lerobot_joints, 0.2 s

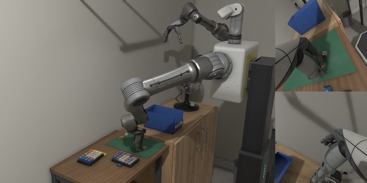R joints 76 77 -35 135 83 -101 76, 535 -256 1382, 0 0 -100, 100 -6 0, 104, tips 9 -10 133, 25 112 135, 7 113 135, -11 113 131. L joints 50 68 -97 114 77 -16 -27, 464 255 831, 0 0 -100, -20 98 0, 11, tips 15 -31 134, 17 -70 136, 7 -47 80, -11 -44 71. Torso joints 859. Base. Camera -365 1536 1647, 52 -80 -30, -83 -55 1
{"right_j1.pos": 75.9, "right_j2.pos": 76.7, "right_j3.pos": -34.6, "right_j4.pos": 134.6, "right_j5.pos": 83.2, "right_j6.pos": -101.3, "right_j7.pos": 75.6, "right_grip.pos": 100, "right_thumb_x.pos": 8.8, "right_thumb_y.pos": -10.0, "right_thumb_z.pos": 133.1, "right_index_x.pos": 24.9, "right_index_y.pos": 112.3, "right_index_z.pos": 134.9, "right_middle_x.pos": 6.5, "right_middle_y.pos": 112.7, "right_middle_z.pos": 135.3, "right_ring_x.pos": -11.4, "right_ring_y.pos": 113.2, "right_ring_z.pos": 131.3, "left_j1.pos": 50.4, "left_j2.pos": 68.1, "left_j3.pos": -96.8, "left_j4.pos": 113.5, "left_j5.pos": 76.5, "left_j6.pos": -15.9, "left_j7.pos": -27.3, "left_grip.pos": 10, "left_thumb_x.pos": 15.4, "left_thumb_y.pos": -31.4, "left_thumb_z.pos": 134.1, "left_index_x.pos": 16.7, "left_index_y.pos": -69.9, "left_index_z.pos": 135.8, "left_middle_x.pos": 7.1, "left_middle_y.pos": -47.0, "left_middle_z.pos": 80.1, "left_ring_x.pos": -10.6, "left_ring_y.pos": -43.7, "left_ring_z.pos": 70.8, "t1.pos": 859.4, "forward.pos": 0.0, "left.pos": 0.0, "turn_left.pos": 0.0}

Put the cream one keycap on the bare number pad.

{"right_j1.pos": 75.9, "right_j2.pos": 76.7, "right_j3.pos": -34.7, "right_j4.pos": 134.6, "right_j5.pos": 83.2, "right_j6.pos": -101.3, "right_j7.pos": 75.6, "right_grip.pos": 100, "right_thumb_x.pos": 8.8, "right_thumb_y.pos": -9.9, "right_thumb_z.pos": 133.1, "right_index_x.pos": 24.9, "right_index_y.pos": 112.2, "right_index_z.pos": 134.9, "right_middle_x.pos": 6.5, "right_middle_y.pos": 112.7, "right_middle_z.pos": 135.4, "right_ring_x.pos": -11.4, "right_ring_y.pos": 113.0, "right_ring_z.pos": 131.4, "left_j1.pos": 49.6, "left_j2.pos": 66.6, "left_j3.pos": -96.3, "left_j4.pos": 112.1, "left_j5.pos": 75.3, "left_j6.pos": -15.9, "left_j7.pos": -25.9, "left_grip.pos": 11, "left_thumb_x.pos": 15.3, "left_thumb_y.pos": -31.5, "left_thumb_z.pos": 134.1, "left_index_x.pos": 16.6, "left_index_y.pos": -69.7, "left_index_z.pos": 135.8, "left_middle_x.pos": 7.0, "left_middle_y.pos": -47.0, "left_middle_z.pos": 80.2, "left_ring_x.pos": -10.6, "left_ring_y.pos": -43.7, "left_ring_z.pos": 70.9, "t1.pos": 859.4, "forward.pos": -0.1, "left.pos": 0.0, "turn_left.pos": 0.0}
